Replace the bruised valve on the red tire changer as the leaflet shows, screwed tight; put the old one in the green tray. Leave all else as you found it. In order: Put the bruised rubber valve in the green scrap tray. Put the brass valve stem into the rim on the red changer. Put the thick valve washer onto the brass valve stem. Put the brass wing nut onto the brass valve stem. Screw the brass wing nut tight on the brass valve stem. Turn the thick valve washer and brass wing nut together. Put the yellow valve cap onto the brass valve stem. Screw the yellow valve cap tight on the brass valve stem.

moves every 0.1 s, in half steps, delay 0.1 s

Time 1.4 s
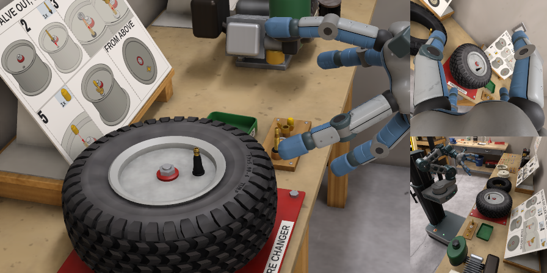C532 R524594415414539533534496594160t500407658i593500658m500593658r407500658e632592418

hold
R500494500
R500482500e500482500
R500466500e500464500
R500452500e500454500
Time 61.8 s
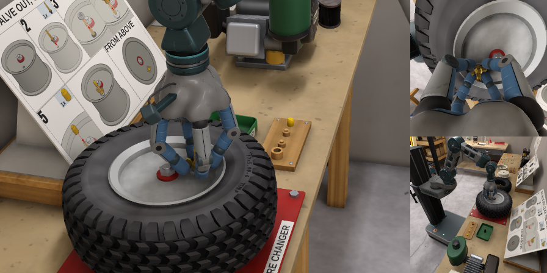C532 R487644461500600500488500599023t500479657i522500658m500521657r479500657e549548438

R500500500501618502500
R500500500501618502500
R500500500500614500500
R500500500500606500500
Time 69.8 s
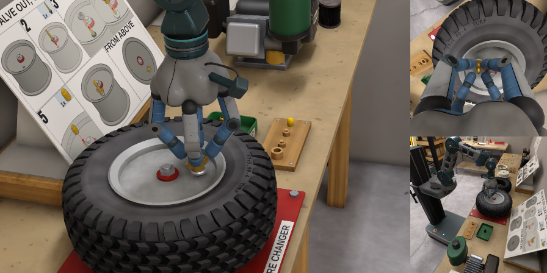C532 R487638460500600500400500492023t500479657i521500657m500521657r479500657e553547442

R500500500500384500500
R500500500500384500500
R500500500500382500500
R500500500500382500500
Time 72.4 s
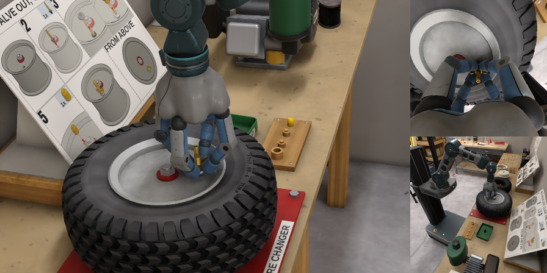C532 R487645461500600500592500460012t500484656i515500656m500516657r483500657e553552449

R500502500501534502500t500523485i465500473m500462470r538500471e503502503
R500504500500564500500m500462470
R498506501500590500500i464500472
R498510501500606500500
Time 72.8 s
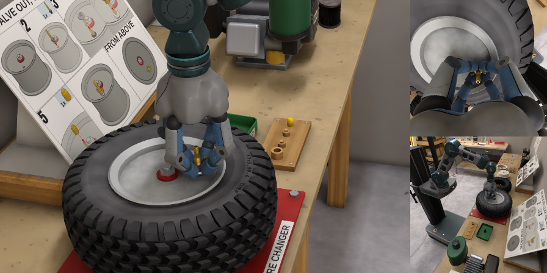C532 R487645461500600500578500437011t500485655i514500656m500515656r484500656e553552449

R498514501500612500500
R498514501500614500500
R498516501500614500500
R498516501498614501500
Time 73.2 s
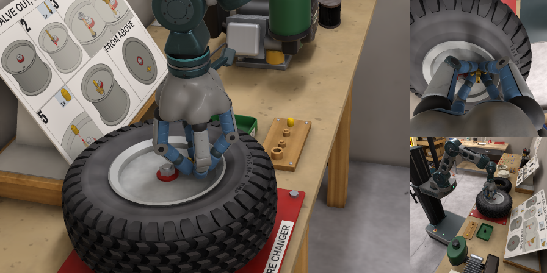C532 R487645460499600501509501400011t500485655i514500656m500515656r484500656e552551448

R499516502498614501500
R499516502499614498500
R499514502499614498500
R499514502499616498500
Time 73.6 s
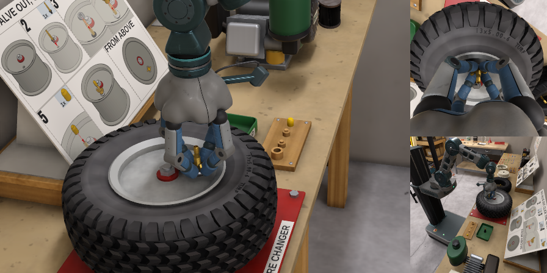C532 R487645460499600500432500427011t500485655i514500656m500515656r484500656e551550446

R499516502500616500500
R499516502500614500500
R499514502498614499500
R501514502498614499500
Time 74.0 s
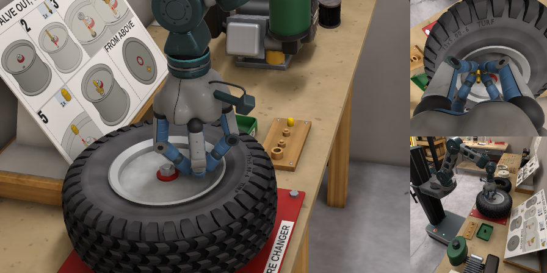C532 R487645460499600501400499502011t500485655i514500656m500515656r484500656e550549443

R501514502500614500500
R501514502500616500500
R501514502499616498500
R501516502498614499500
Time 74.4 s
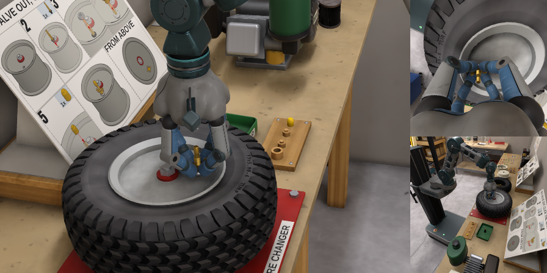C532 R487645460499600501435499576011t500485655i514500656m500515656r484500656e549548440

R501516502500614500500e493502496
R501516502500616500500
R502516501498616501500
R502516501498612499500
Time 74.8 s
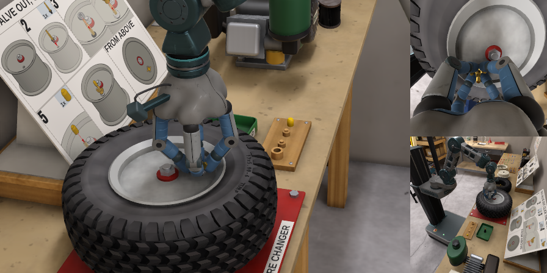C532 R487645460499600501514500599008t500487654i514500655m500515656r484500656e548548439

R502516499499602498500
R502516499499578498500
R502516499499552498500
R500516500499526498500
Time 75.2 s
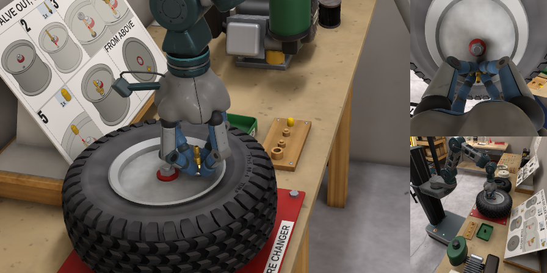C532 R487645461499600500575501566009t500487654i514500655m500515656r484500656e548548436

hold
hold
R502514499t500516490i472500480m500470479r530500480
R502510499t500506497i490500494m500489494r511500494
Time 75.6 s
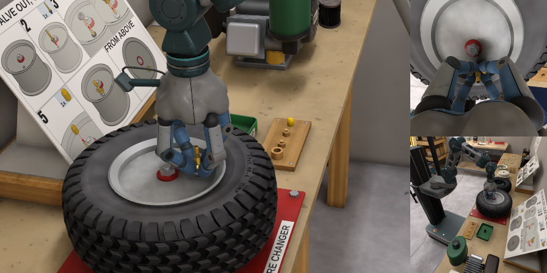C532 R487645461499600500582500557009t500487654i514500655m500515656r484500656e547548436

R502508499t500499500i501500500m500501500r499500500
R502506499t500497500i503500500m500503500r497500500
R502504499t500496500i503500500m500503500r497500500
R502500499
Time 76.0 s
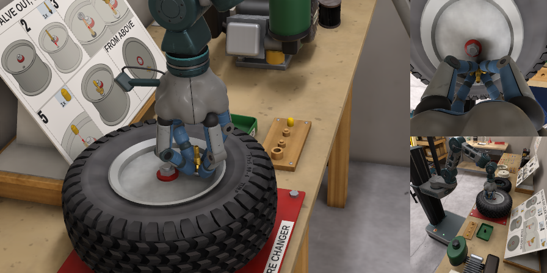C532 R487645461500600500582500557014t500485654i517500656m500518657r481500656e547548436

R502496499
R502492499i501500500
R500480500
R500466500
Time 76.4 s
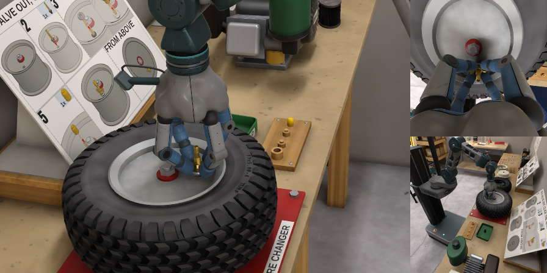C532 R487644461500600500582500557018t500482654i519500656m500519657r480500656e548548436

R503454503t500501500
R507448511500496500500t500499501i501500500m500502500r499500500
R516452529500486500500t500496502i503500501m500503500r498500500
R525462547500478500500t500495503i504500502m500503501r498500501
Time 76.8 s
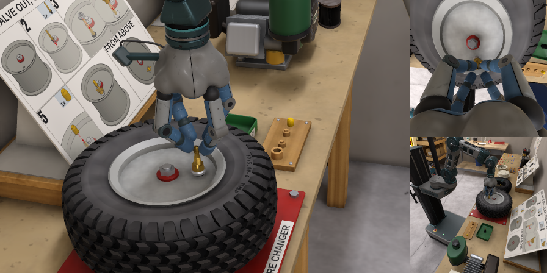C532 R488634462499600500581500559018t500482655i519500656m500520657r479500656e551546435

R537478567500468500500t500496502m500503501r498500501
R545492583499458498500t500497501
R553504597499450498500
R558512607500448500500i501500500
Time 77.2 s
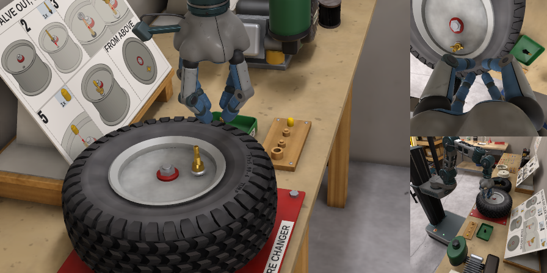C532 R497630477500600500562500578027t500477657i522500657m500523657r477500657e556545441

R560524606500446500500
R557534603502444499500
R554546599502444499500
R553554595500446500500
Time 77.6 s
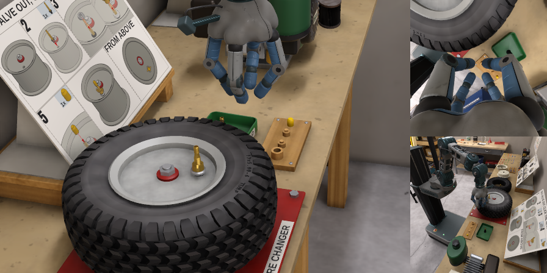C532 R509635500500600500526500596027t500477657i523500657m500523658r477500657e561547453

R552562594500446500500
R552568592502446499500
R549568588502446501500
R545564583501450502500
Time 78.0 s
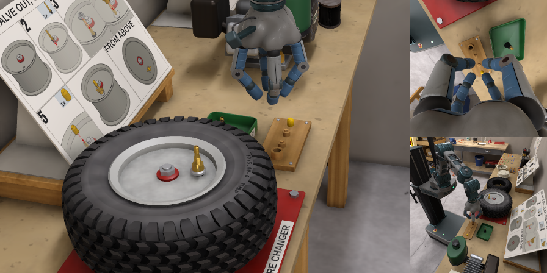C532 R520649520500600500486500599027t500477657i523500657m500523658r477500657e563552469

R540554572500456500500
R532544556502466499500
R521530538502476501500
R513518524502486501500
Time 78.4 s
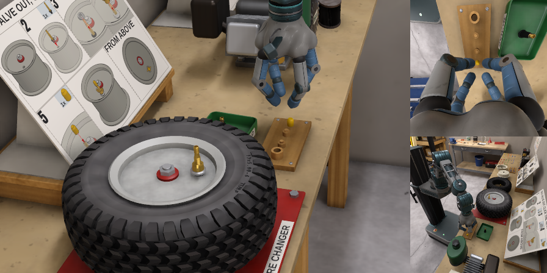C532 R528660534500600500458500591027t500477657i523500657m500523658r477500657e565559482

R505508511502494499500
R501502502
hold
R500500500500500500500
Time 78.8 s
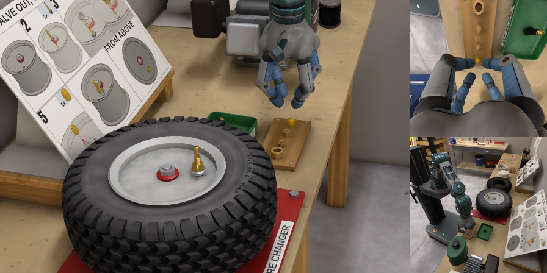C532 R530662536500600500454500589027t500477657i523500657m500523658r477500657e565561484

hold
R500502500
R502508499
R502518499
R501530498
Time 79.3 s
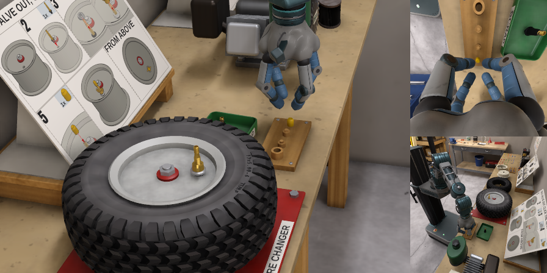C532 R530663536500600500454500589027t500477657i523500657m500523658r477500657e565561484

R501540498
R500542500
R500538500
R500526500
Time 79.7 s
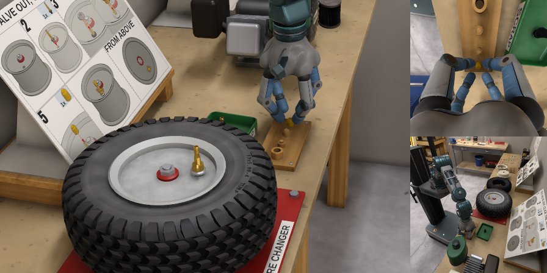C532 R530671536500600500454500589027t500477657i523500657m500523658r477500657e564564487

R500514500
hold
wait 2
Rt500510500i490500500m500490500r510500500
Rt500506498i490500496m500490496r510500496
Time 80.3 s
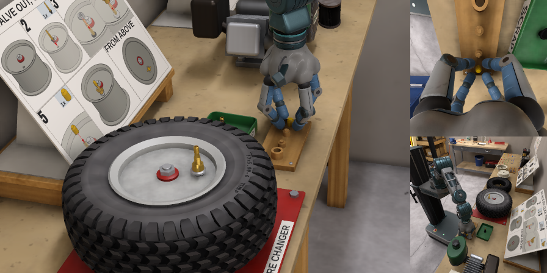C532 R530674536500600500454500589027t500477657i523500657m500523658r477500657e563566488

Rt500503500i496500500m500496500r504500500
Rt500503500i497500500m500497500r502500500
Rt500510495i485500492m500485492r515500492
Rt500520488i470500480m500470480r530500480
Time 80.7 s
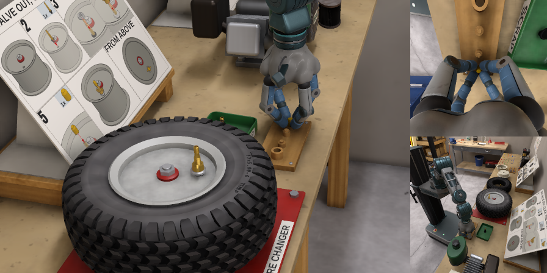C532 R530674536500600500454500589014t500483657i516500657m500516657r484500657e563566488

Rt500525483i463500471m500463471r537500471
Rm500465472
R499498498t500522485
R499492498500498500500i465500473
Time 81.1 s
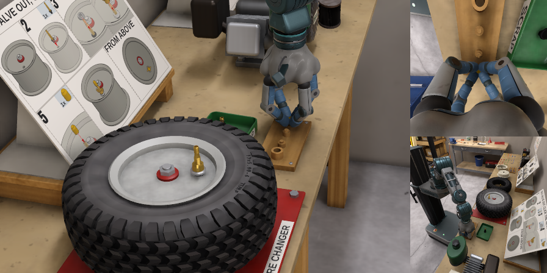C532 R530674536500600500454500589005t500487655i512500655m500512655r488500655e563566488

R496482495500492500500
R492472486500480500500
R486460473500464500500
R479450460500446500500
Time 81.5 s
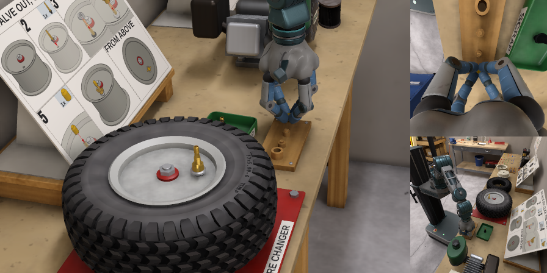C532 R529670534500600500448500585005t500487654i512500655m500512655r488500655e563563486

R471442448500426500500
R464438435499410498500
R460436428499400498500
R458438422498396499500e511472456
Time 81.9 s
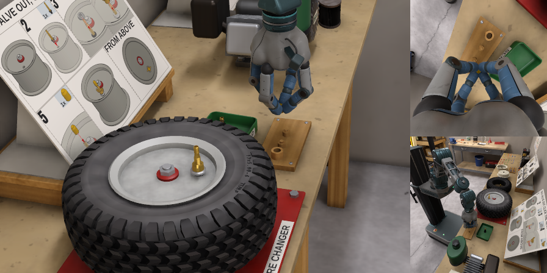C532 R523658524500600501412499548005t500487654i512500655m500512655r488500655e564556477

R458438422498394499500
R459438424500394500500
R456442421500394500500
R455448419499392498500
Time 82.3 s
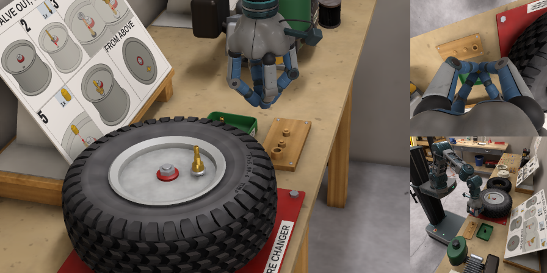C532 R514645507499600501404500472005t500487654i512500655m500512655r488500655e567550467

R455454419498392499500
R452462416498394501500
R451472412500394500500
R450480408500394500500
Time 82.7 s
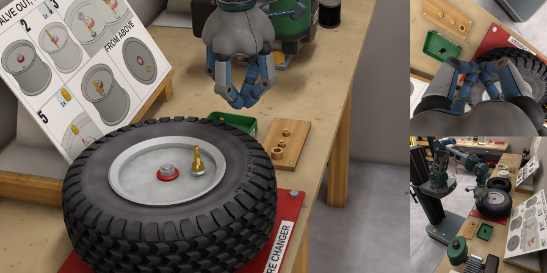C532 R504635490499600500453500412005t500487654i512500655m500512655r488500655e566547459

R448484408500396500500
R452486414500400500500
R458488420500410500500t500521486i465500472
R466490435500426500500
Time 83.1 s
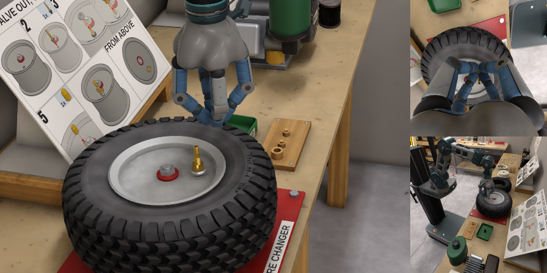C532 R493631470500600500528500404005t500487654i512500655m500512655r488500655e561548452

R473492453500444500500
R483496469498464501500
R491498482498480501500
hold
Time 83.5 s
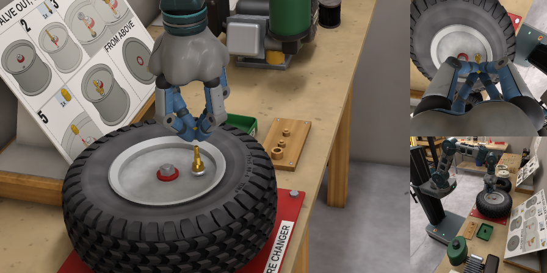C532 R488629459500600500566500425005t500487654i512500655m500512655r488500655e557549448

hold
R500500500500500500500
hold
hold
R499502502500488500500
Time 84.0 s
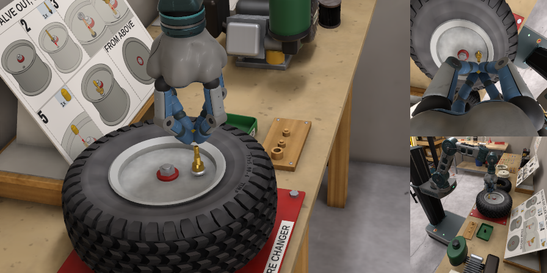C532 R487629458500600500569500428005t500487654i512500655m500512655r488500655e557549448

R500504506500472500500
R503508510500456500500
R503512510500446500500
R502516508500456500500
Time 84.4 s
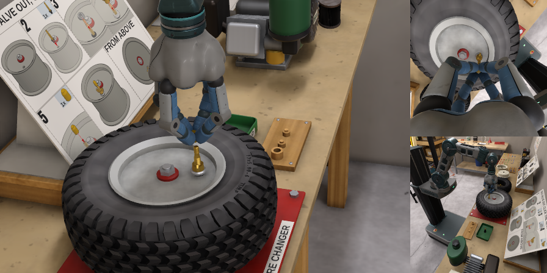C532 R487630459500600500584500446005t500487654i512500655m500512655r488500655e557549448

R501518504501472502500
R501518502501492502500
R501516502500512500500
R501514502500538500500
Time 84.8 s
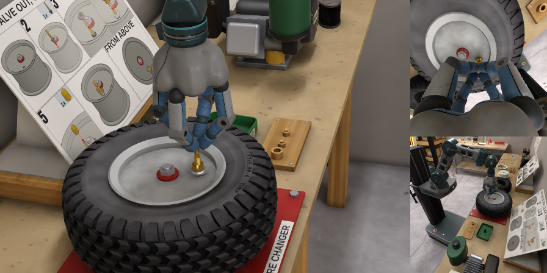C532 R487634460499600500592501460005t500487654i512500655m500512655r488500655e557550449

R500510500500564500500
R500506500500590500500
R498506501500606500500
R498504501500612500500t500521487r536500471
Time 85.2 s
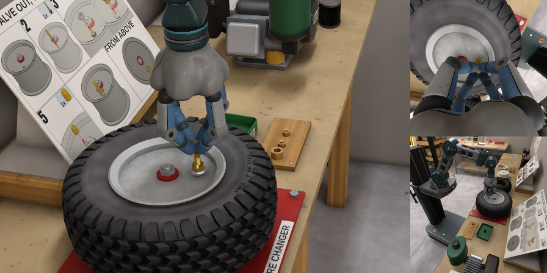C532 R487635460499600500560500420005t500487654i512500655m500512655r488500655e556550449

R498504501500614500500
R498506501500614500500e495502497
R498506501500614500500
R499504502498612501500
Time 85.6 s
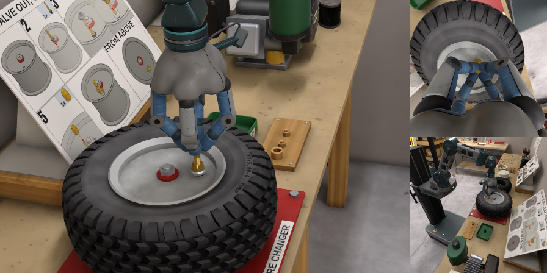C532 R487635460499600501481500402005t500487655i512500655m500512655r488500655e555549447

R499506502498612499500
R499506502499614498500
R498504501500614500500
R500506500500614500500
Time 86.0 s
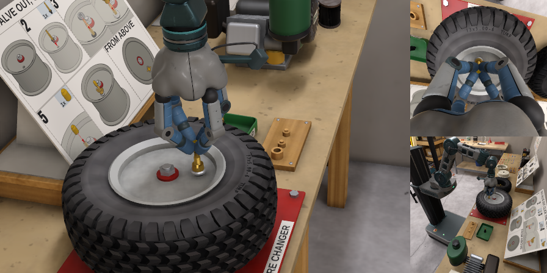C532 R487635460500600500415500448005t500487655i512500655m500512655r488500655e554549446

R501506502500614500500
R501506502500614500500
R501504502500612500500
R501506502498612499500
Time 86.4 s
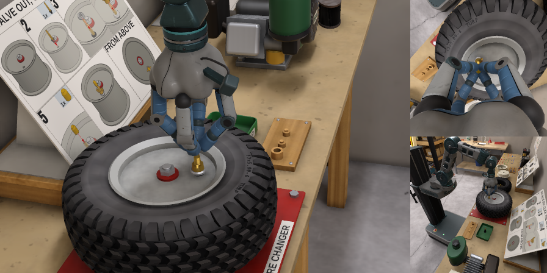C532 R487635460499600501404499528005t500487655i512500655m500512655r488500655e554548443

R501506502498614501500
R500506500500614500500
R500504500500614500500
R500504500500614500500
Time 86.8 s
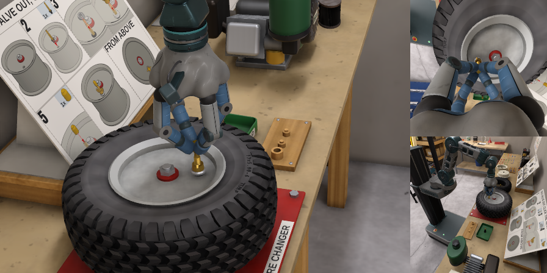C532 R487635461499600500456499590005t500487655i512500655m500512655r488500655e553547441

R500506500500614500500
R500506500498612501500
R500504500498612501500
R500506500500614500500
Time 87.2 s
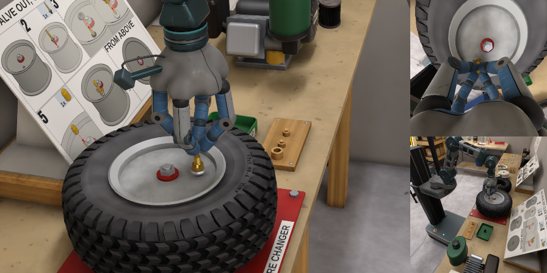C532 R487635461499600500537500593005t500487655i512500655m500512655r488500655e552547438

R500506500500614500500e495500491
R500504500500608500500
R500506500500598500500
R500506500500576500500
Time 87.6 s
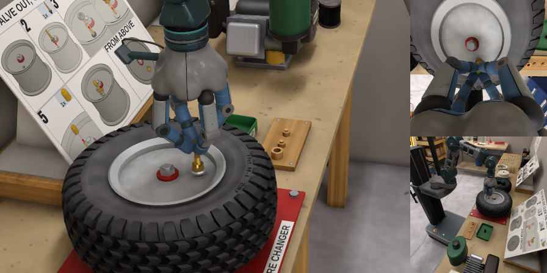C532 R487635461499600500592501538005t500487655i512500655m500512655r488500655e551547435

R500504500500550500500
R500504500499524498500
R500506500499508498500
R500506500500502500500
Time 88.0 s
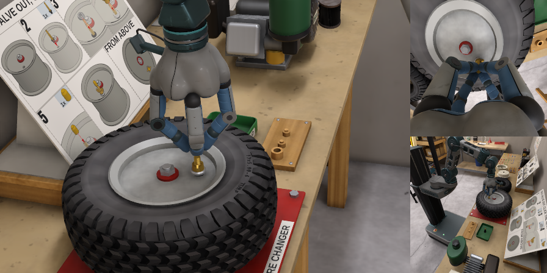C532 R487635460500600500600500508005t500487655i512500655m500512655r488500655e550547434

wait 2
Rt500516491i472500480m500473481r529500479
Rt500505497i490500494m500490494r510500494
Rt500499500i501500500m500501500r499500500
Rt500497500i503500500m500503500r497500500
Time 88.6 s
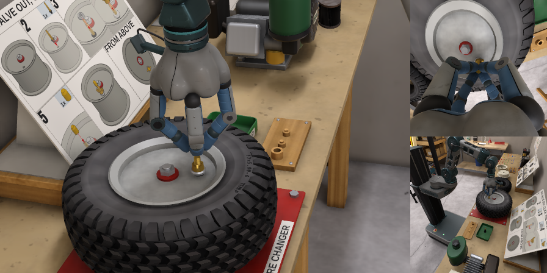C532 R487635460499600500600500507006t500487655i513500655m500512655r487500655e550547433

Rt500495500i505500500m500505500r495500500
R500504500t500491501i510500501m500510501r490500501
Rt500492502i510500502m500510502r490500502
Ri507500502r493500502
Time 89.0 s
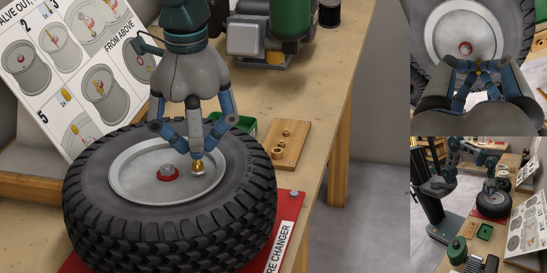C532 R487636461500600500600500507018t500481655i518500656m500518655r481500656e550547434

R500500500500496500500r497500501
R500500500500482500500t500499501
R500500500500462500500
R500498500500430500500t500499500
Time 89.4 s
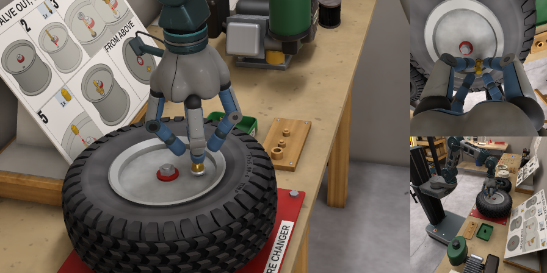C532 R487636460500600500599500513030t500476657i525500657m500525657r475500657e550547434

R500498500500404500500
R501500502500392500500
R501500502500388500500
R500500500500386500500
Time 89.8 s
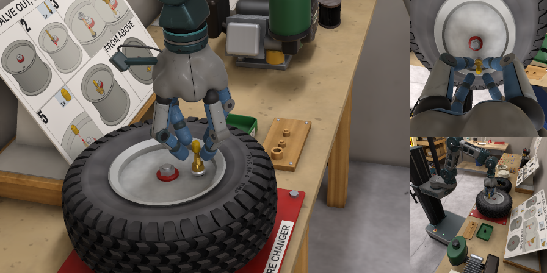C532 R487636460500600500572500569031t500475657i525500657m500525657r475500657e551547436

R500500500500386500500
R500500500500386500500
R500498500500386500500
R500498500500386500500
